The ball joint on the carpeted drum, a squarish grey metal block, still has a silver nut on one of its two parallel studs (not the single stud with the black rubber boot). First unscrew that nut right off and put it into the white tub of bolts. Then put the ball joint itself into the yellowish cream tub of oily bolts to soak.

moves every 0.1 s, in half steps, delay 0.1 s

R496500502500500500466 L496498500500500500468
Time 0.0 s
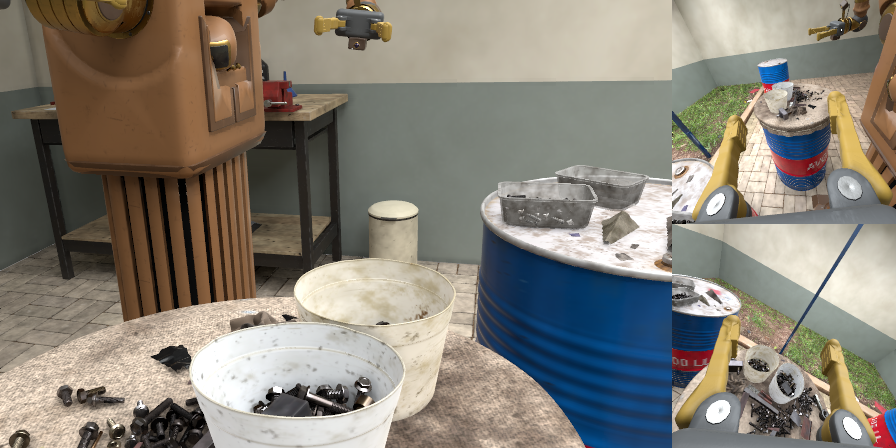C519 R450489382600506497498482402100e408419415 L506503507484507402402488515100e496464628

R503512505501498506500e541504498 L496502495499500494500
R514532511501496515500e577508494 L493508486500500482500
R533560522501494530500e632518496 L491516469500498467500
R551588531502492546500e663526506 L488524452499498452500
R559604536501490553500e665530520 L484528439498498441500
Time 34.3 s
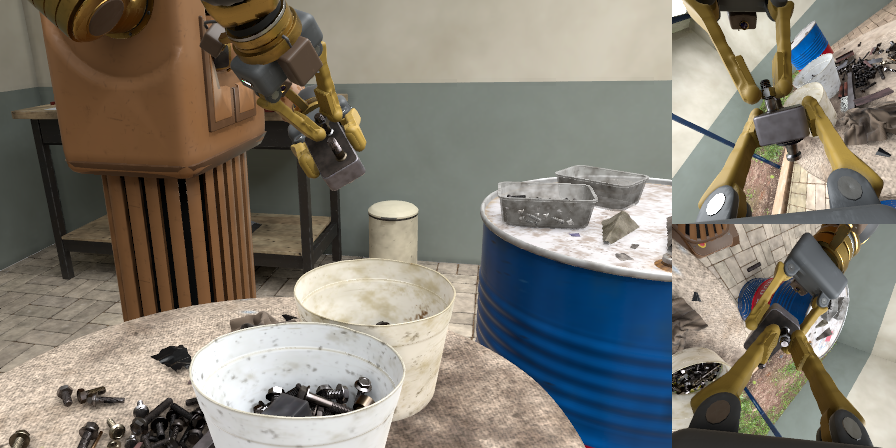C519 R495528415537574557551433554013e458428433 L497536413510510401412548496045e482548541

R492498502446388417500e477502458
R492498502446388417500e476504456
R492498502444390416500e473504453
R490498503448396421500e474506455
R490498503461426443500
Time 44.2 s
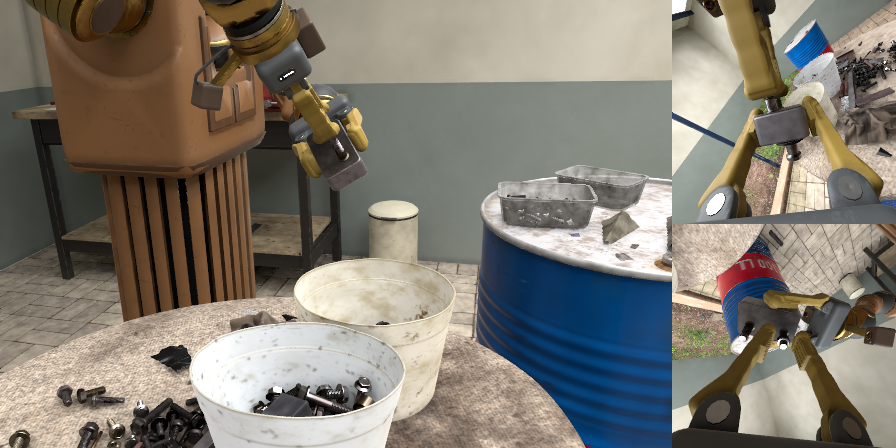C519 R495527415537574557491442581023e454427429 L498536413511510401412547496045e482548541

R496498500554610585500e567542532
R496498502554610583500
R496498500554610585500e557542526
R496500502554610583500
R496500500554612585500e550544520
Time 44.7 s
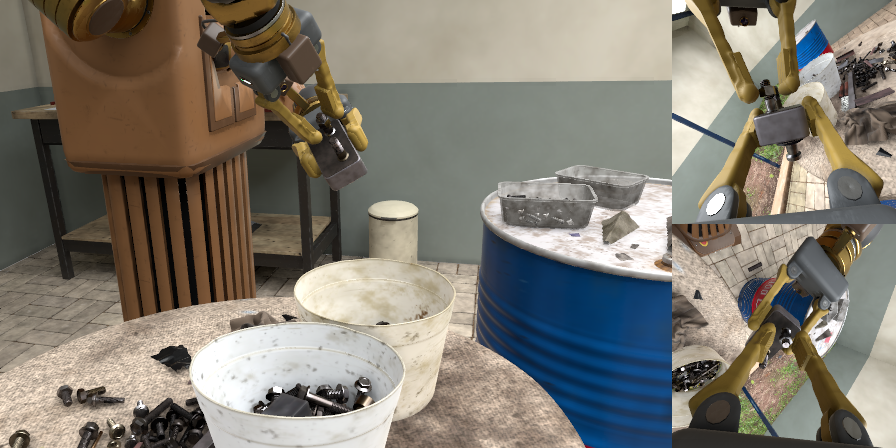C519 R495527415536574557578443525023e463431437 L497536413510510401412548496045e482548541

R496498502554612583500
R495498503556610584500e544542517
R496498502555610582500
R496500500554610585500e540542514
R496498500554610585500
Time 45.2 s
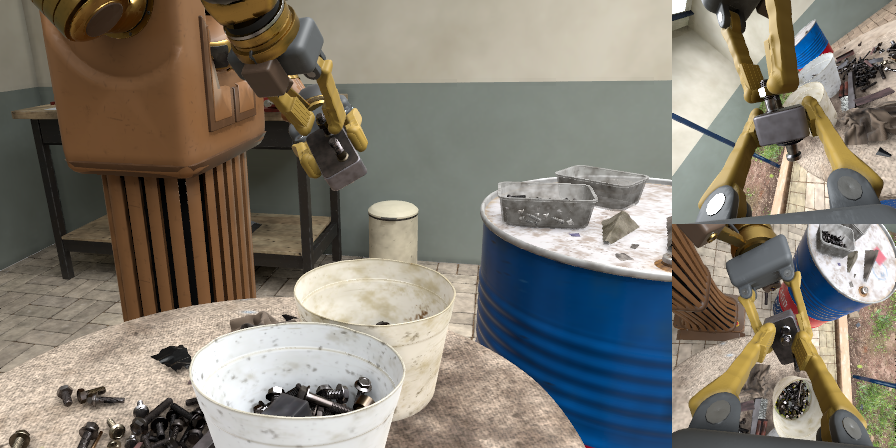C519 R495527415537574557581504442023e469436441 L497536413511510401412548496045e482548541

R495498503554610585500e536540514
R496498502554612583500
R496500500554612585500e530540512
R496498500554612585500
R494498501554610585500e529538508
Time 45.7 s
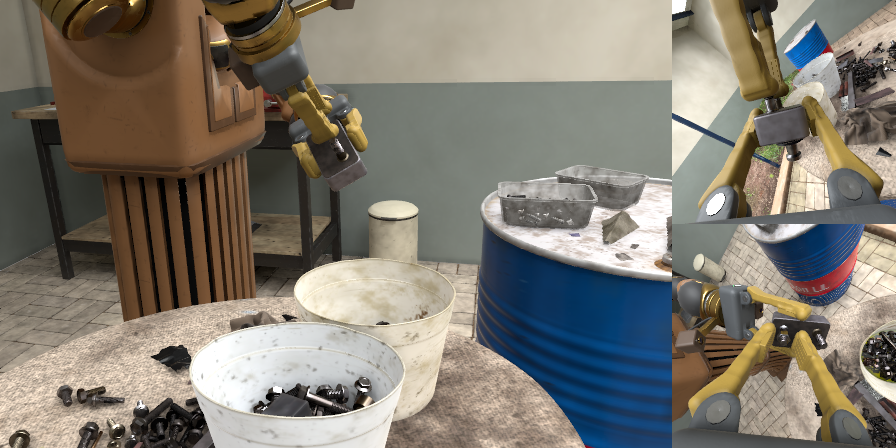C519 R495528415537574557497562421023e473440445 L497536413511510401412548496045e482548541

R496498502554610583500
R495498503554610583500e526536507
R496500502552606579486
R494498501537574558500
R496498500519540531500
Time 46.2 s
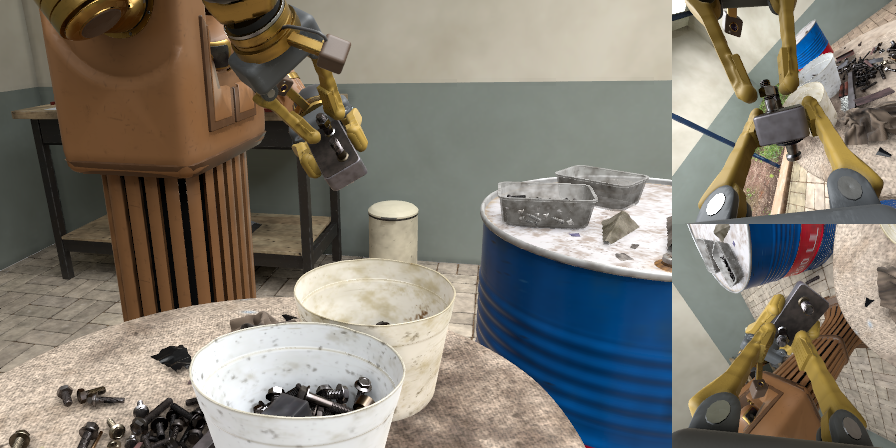C519 R495527415537574557417554484014e476444447 L497536413510510401412548496045e482548541

R494498501
hold
R494500501500500500495
R494500501500500500504
hold
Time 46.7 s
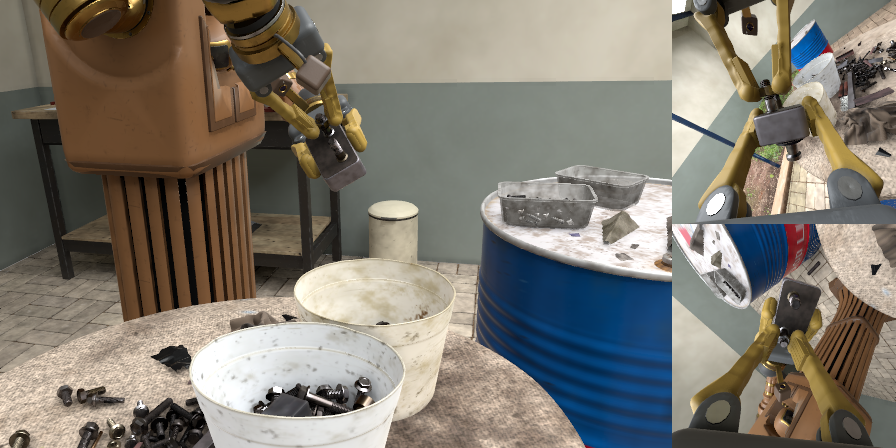C519 R495527415537574557412547496013e476444447 L497536413510510401412548496045e482548541

hold
hold
hold
R496498500482462471500e507514492
R496498500464426444500
R494498501449398422500e500504487
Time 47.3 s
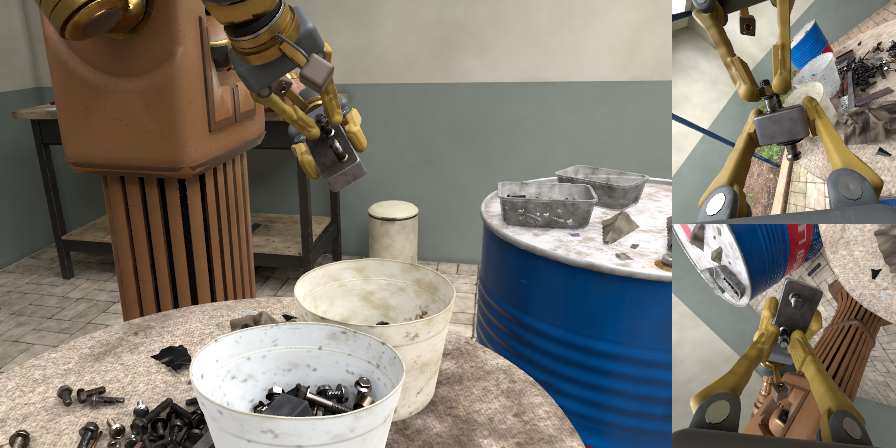C519 R495527415537573557426560470013e476443447 L497536413511510401412548496045e482548541

R494498501445392418500
R494500501444390416500
R494500501444390416500e495500480
R493500499446388415500
R493498499446388415500e497502479
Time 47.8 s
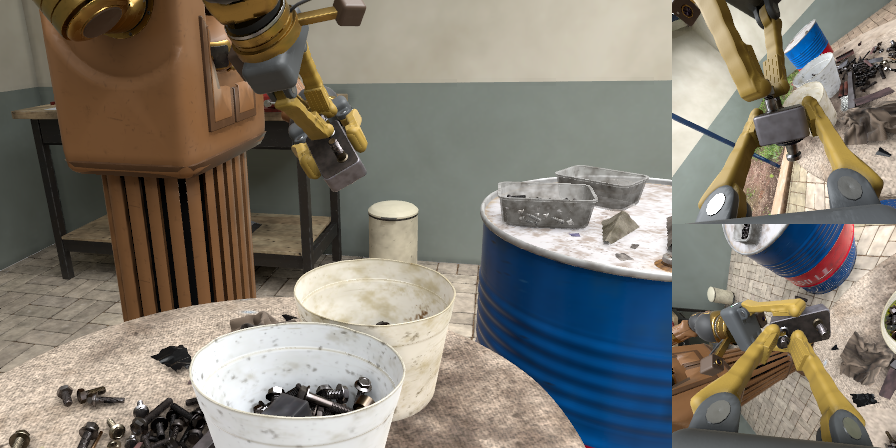C519 R495528415537574557505559420013e473439444 L497536413510510401412548496045e482548541

R494498501446388415500
R494498501444390416500e495500480
R494498501444390416500
R493500499444390416500e493498477
R493500499443388414500
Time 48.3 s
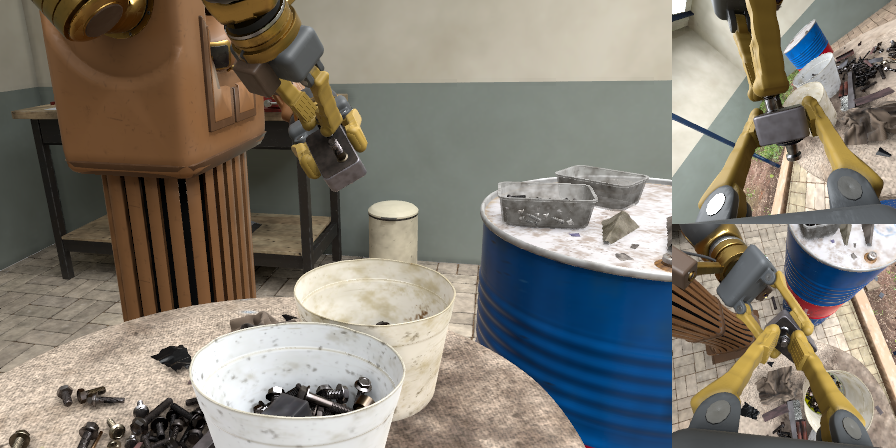C519 R495527415537574557584499446013e468435441 L497536413510510401412548496045e482548541

R493500499443388414500e491500471
R494498501444388416500
R494498501444388416500
R494498501444390416500e484498468
R493498499446390415500
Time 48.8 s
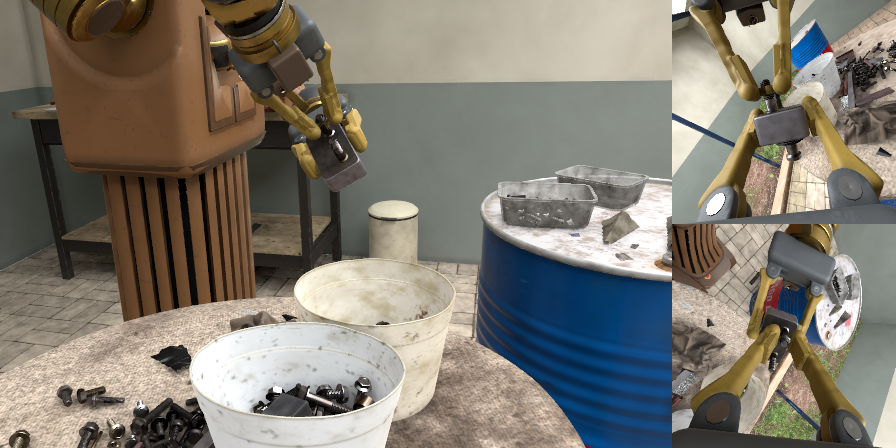C519 R495527415537574557567436539013e462430435 L497536413510510401412548496045e482548541

R493498499446390415500e485502465
R493498499444388416500
R494500501444388416500
R494498501444388416500e475502457
R494500501446390415500
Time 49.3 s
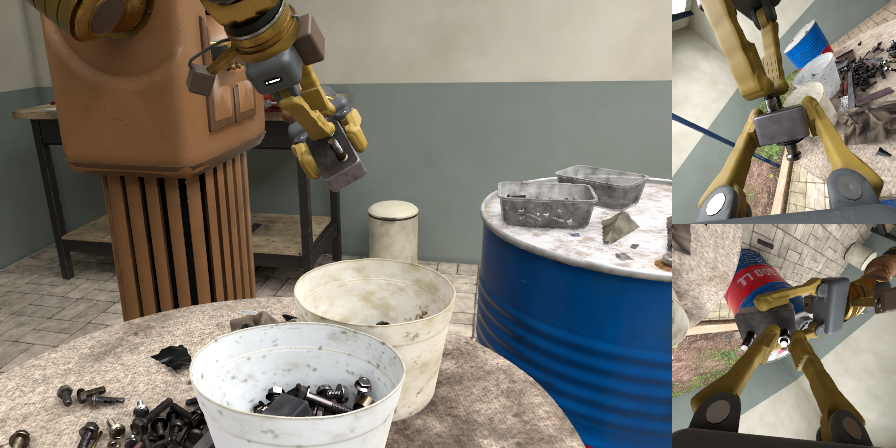C519 R495527415536574557483445582013e453426428 L497536413510510401412548496045e482548541

R493498499447396419500e476508456
R493498499462426440500
R493498499478460468500
hold
hold
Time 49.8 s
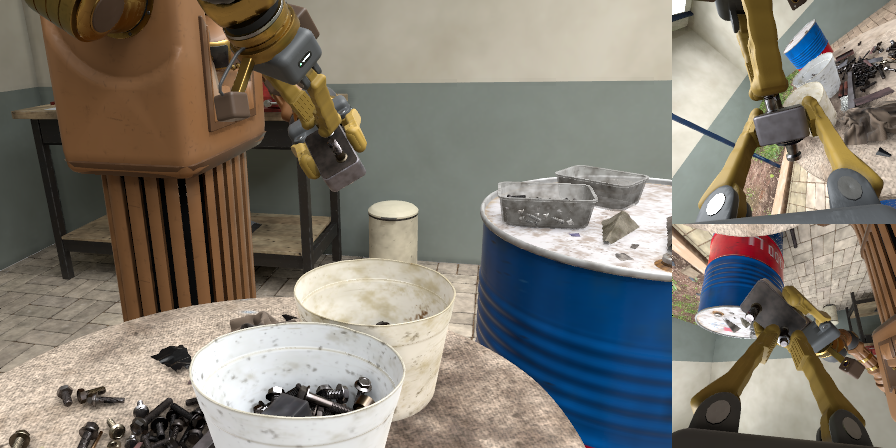C519 R495527415537574557430482569013e446425423 L497536413510510401412548496045e482548541

hold
R495498504500500500500
hold
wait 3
R495498504
hold
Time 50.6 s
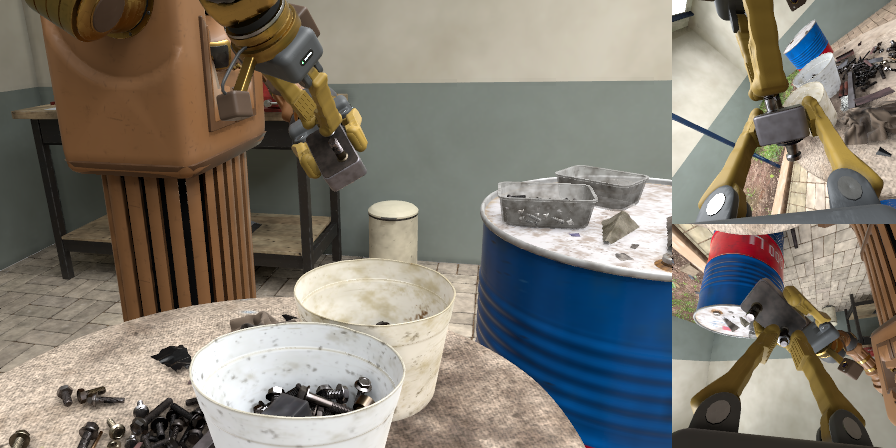C519 R495527415537574557430482569013e446425423 L497536413510510401412548496045e482548541

hold
hold
hold
R494500501518536527514
R492500497536572556510
R492500497549600578500e575534535
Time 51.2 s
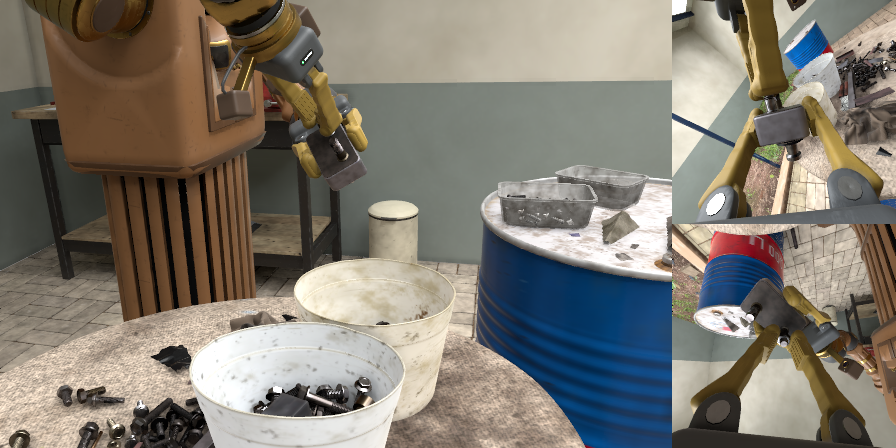C519 R495527415537574557438474574019e448425425 L497536413510510401412548496045e482548541

R495498498554608583500
R496498502554610583500e574540538
R496498502554610583500
R496500502554610585500e566542530
R496498502554610585500
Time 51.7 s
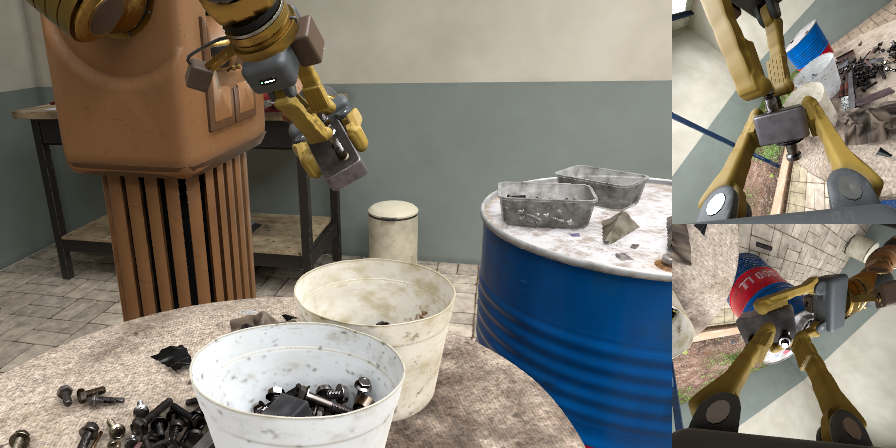C519 R495527415537574557531433568023e459429433 L498536413511510401412548496045e482548541

R496498500554612585500e556542524
R496498500554612583500
R494500501554610583500e550544520
R496498502555610582500
R496498502556610584500e544544517
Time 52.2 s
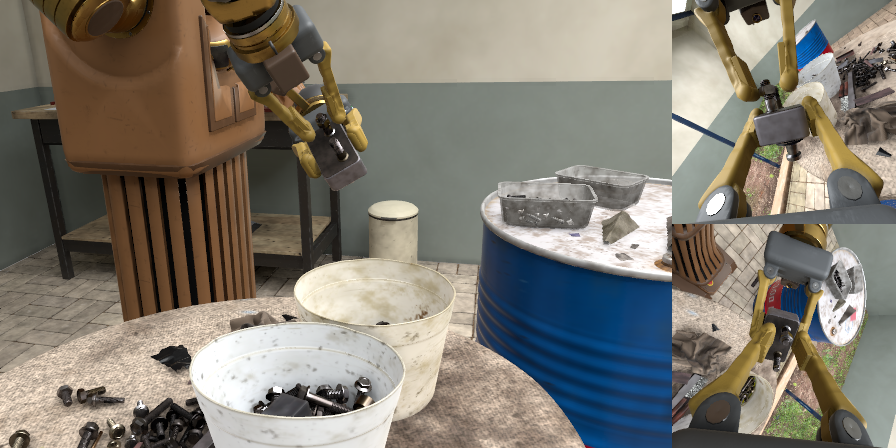C519 R495527415536574556592463489023e466433439 L497536413511510401412548496045e482548541

R496498502554612585500
R496498502554610585500
R495498503554610583500e536540514
R494498501554610583500
R496500500554612585500
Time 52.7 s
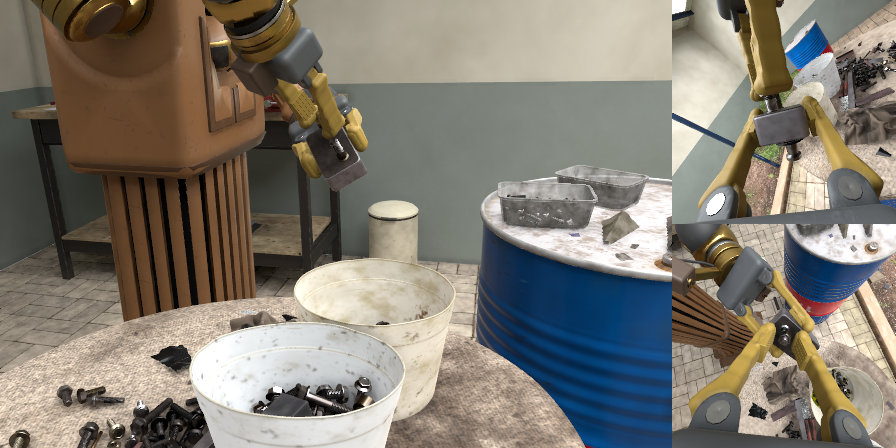C519 R495527415537574557555532423023e471438443 L497536413511510401412548496045e482548541

R496500502554612585500e530538508
R496498502554610585500
R495498503554610583500e529538508
R496498500554610583500
R494500501554612585500e526538507
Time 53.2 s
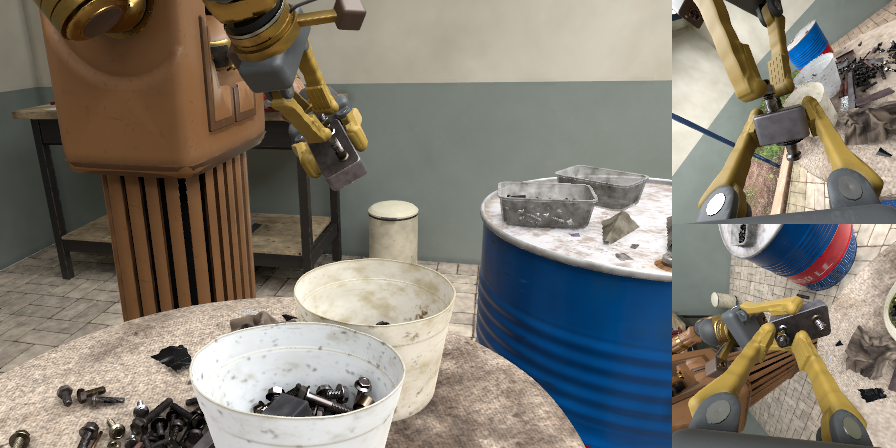C519 R495527415536574557458567439023e475442446 L497536413510510401412548496045e482548541

R496498500552606579486
R496498502537576558500
R496498502
hold
hold
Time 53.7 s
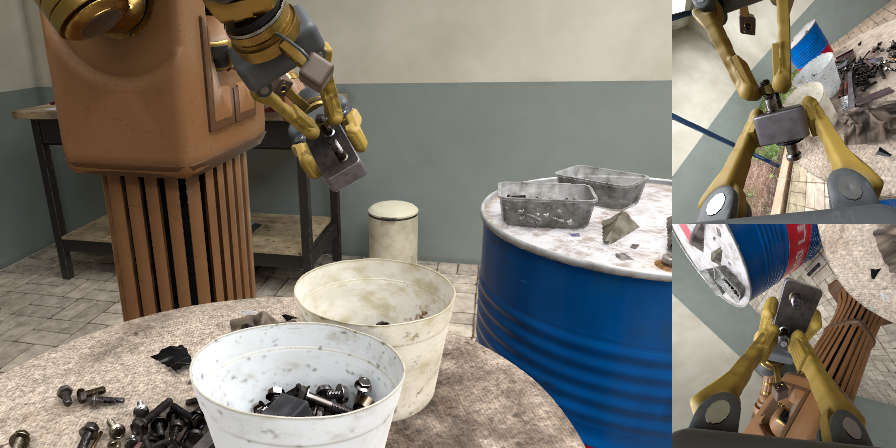C519 R495527415537574557412547495013e476444447 L497536413510510401412548496045e482548541

R494500501500500500495
hold
R494498501
hold
hold
R494500501482464473500e508514494
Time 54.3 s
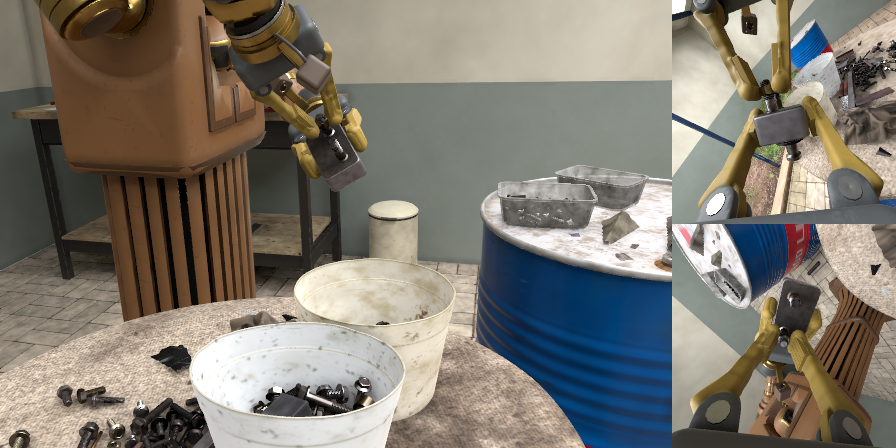C519 R495527415537574557412547496013e476444447 L497536413510510401412548496045e482548541

R494500501464428444500
R494500501449400422500e500504487
R494498501446390417500
R494498501444388416500e498502483
R494498501444388416500
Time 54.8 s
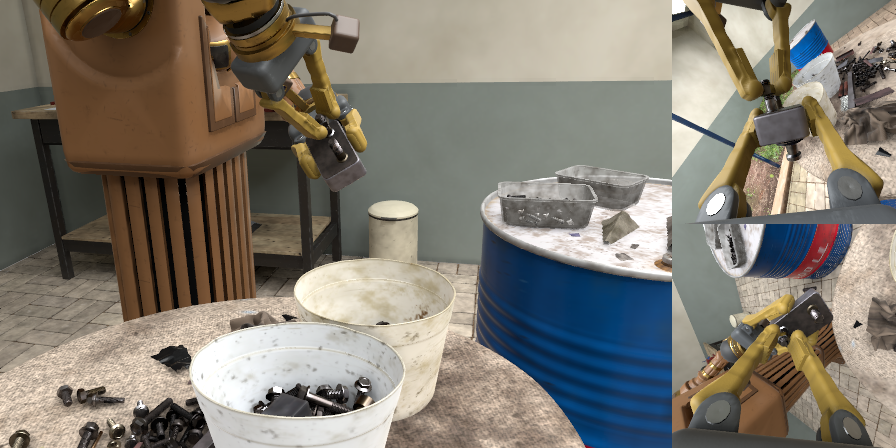C519 R495527415537574557465568435013e474441445 L497536413511510401412548496045e482548541

R493500499443388414500e496500482
R493500499444388416500
R493500499444388416500e494500478
R494498501446388415500
R494498501445388413500e493498477
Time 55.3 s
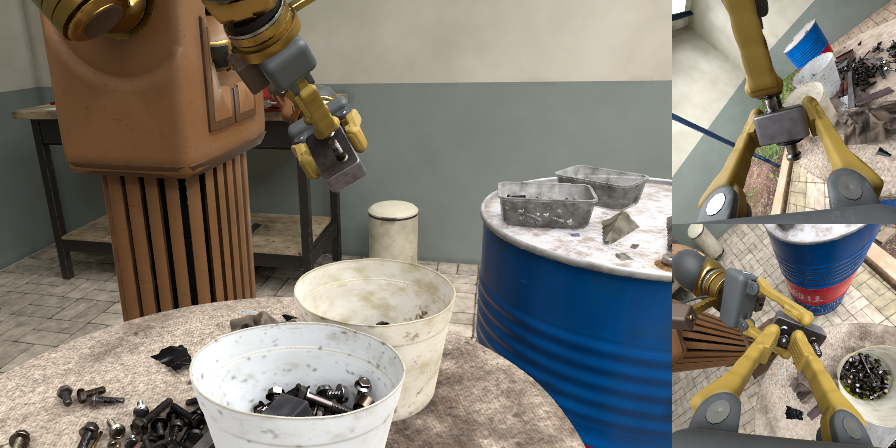C519 R495527415537574557560528425013e470437442 L497536413510510401412548496045e482548541

R494498501445388413500
R493498499443388414500e493500477
R494498501444388416500
R493500499444390416500
R494500501444390416500e485498469
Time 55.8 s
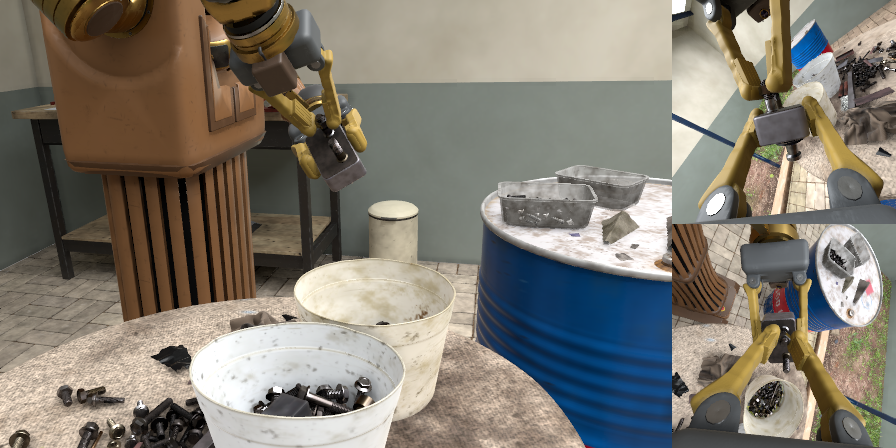C519 R495527415537573557588453504013e465432438 L497536413510510401412548496045e482548541

R493500499443388414500
R493498499443388414500e485500469
R494498501443388414500
R494498501444388416500
R494498501444388416500e480502459
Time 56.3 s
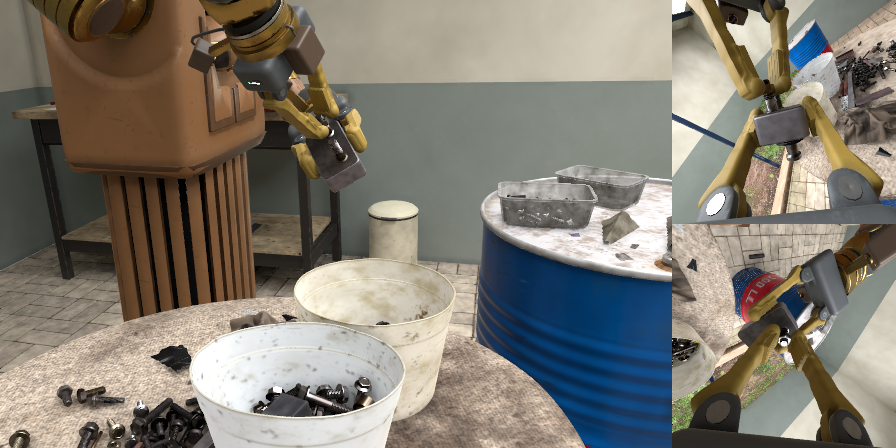C519 R495527415537574557523433571013e457428432 L497536413510510401412548496045e482548541

R493498499444388416500
R493498499446388415500e478506455
R493500499447394419500
R494500501462424440500
R494498501
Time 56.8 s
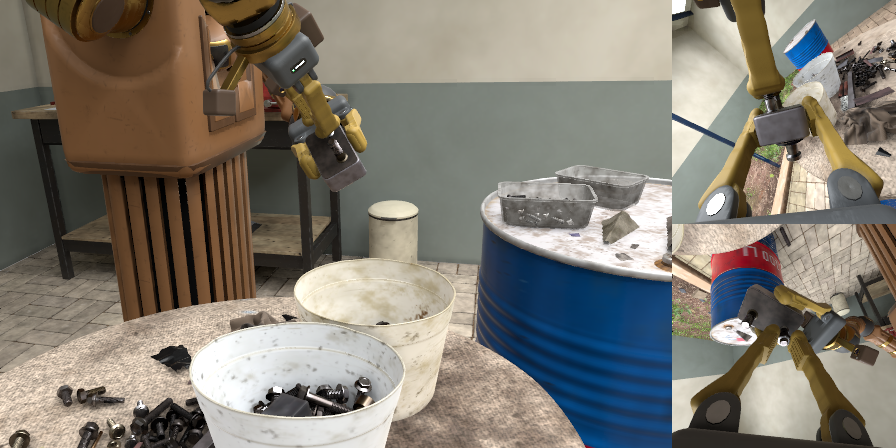C519 R495527415537574557435476572013e447425424 L497536413510510401412548496045e482548541

hold
hold
hold
hold
R494500501516536528514e549524514
R494500501533572555510
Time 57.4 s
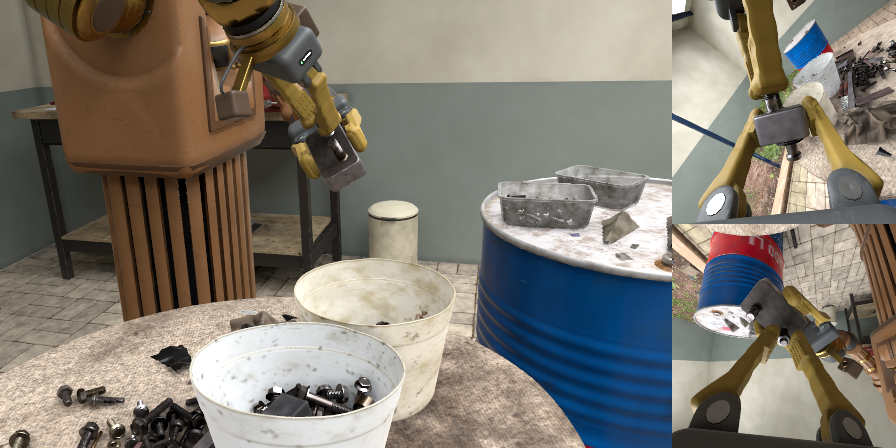C519 R495527415537573557430481569013e447425423 L497536413510510401412548496045e482548541

R494500501548600577500e576534539
R496498502554608583500
R496498502554610583500e571540537
R496498502554610583500
R496498502554610583500e563542529
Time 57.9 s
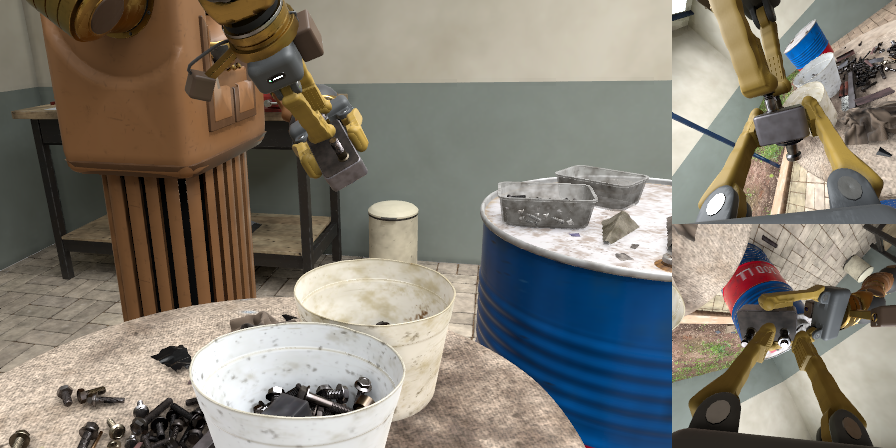C519 R495527415537574556511436576023e457428432 L498536413511510401412548496045e482548541

R496498502556610584500
R496498500556610584500e556544524
R496498500556610584500
R496498502554610585500
R496498502554610585500e544542518
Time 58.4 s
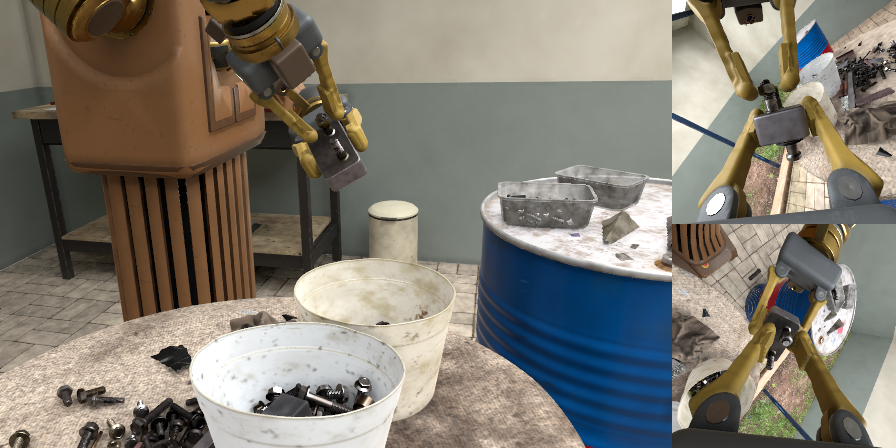C519 R495527414537574557587451507023e465433438 L498536413511510401412548496045e482548541

R496498502554610583500
R494500501554612583500e542542518
R496498500554612583500
R495498503554610585500
R496498502554610585500e534540510
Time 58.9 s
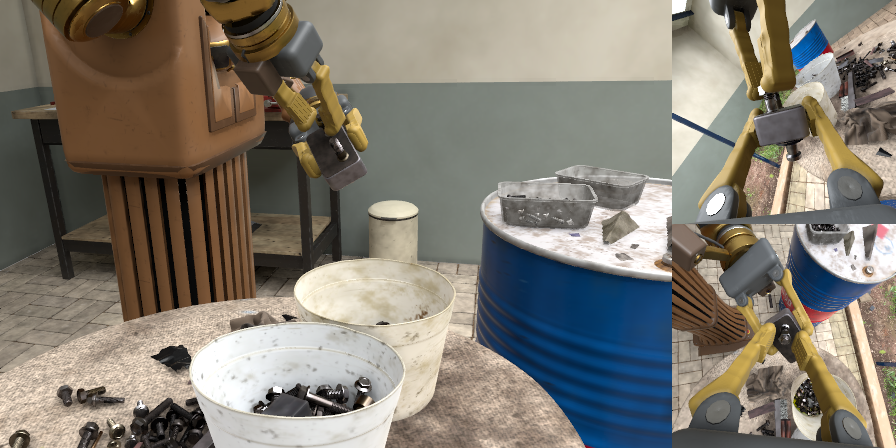C519 R495527414537574556569519430023e470437442 L497536413510510401412548496045e482548541

R496498502554610585500
R496498500554612585500e532540511
R496498500554612583500
R494498501554612583500e528540507
R495500503555610582500
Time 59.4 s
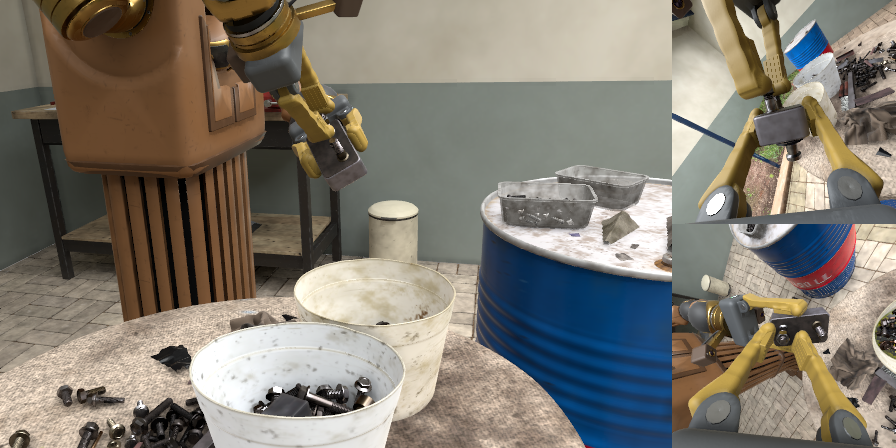C519 R495527414537574556477566428023e474441446 L498536413510510401412548496045e482548541

R495500503556610584500
R496498502552604579486e521534503
R496498500537574558500
R496498500519540531500
hold
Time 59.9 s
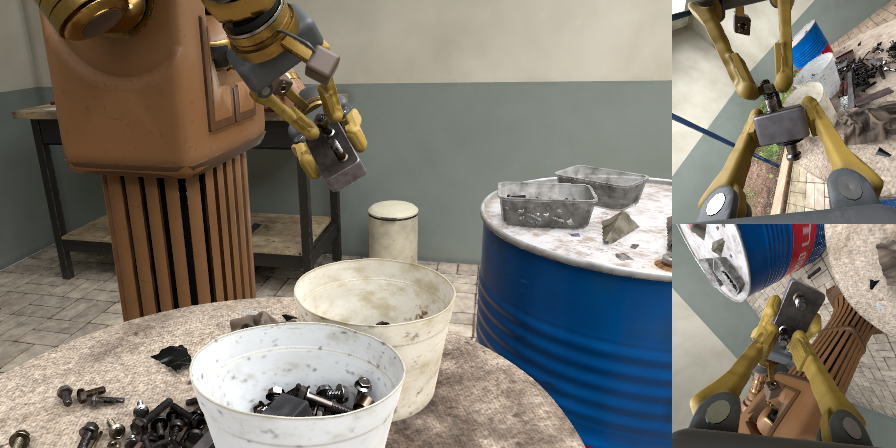C519 R495527415537574557413549492013e477444447 L497536413510510401412548496045e482548541

hold
R494500501500500500495
R494500501498500501504
hold
hold
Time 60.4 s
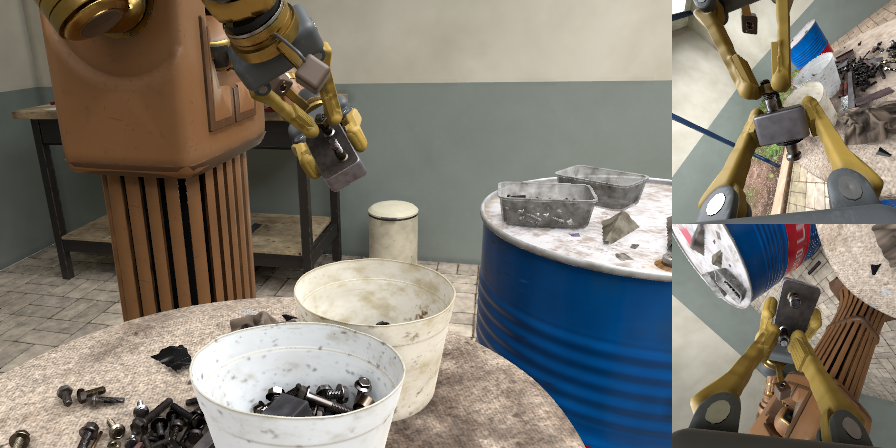C519 R495527415537574557412547496013e477444448 L497536413510510401412548496045e482548541

hold
hold
hold
R494498501482464471500
R494498501464428444500e502506486
R494498501449398422500
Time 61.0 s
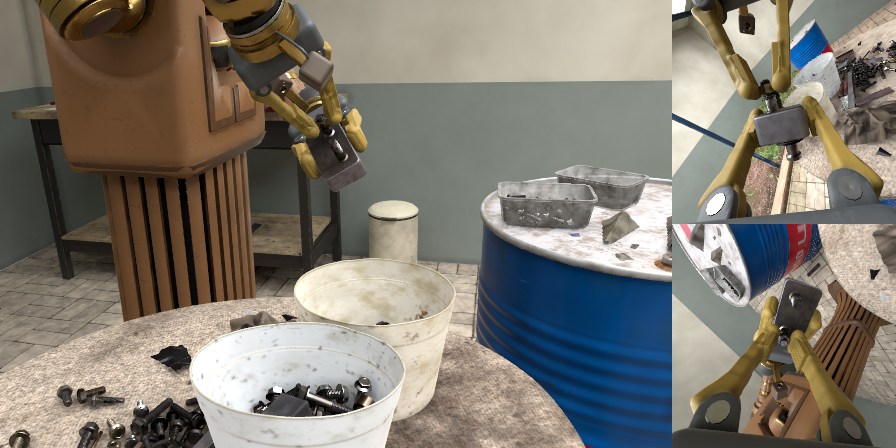C519 R495527415537574557420556479013e476443447 L497536413510510401412548496045e482548541

R494498501446390417500e499502485
R494500501444388416500
R494498501446388415500e496500482
R493498499445388413500
R493498499445388413500e495500480
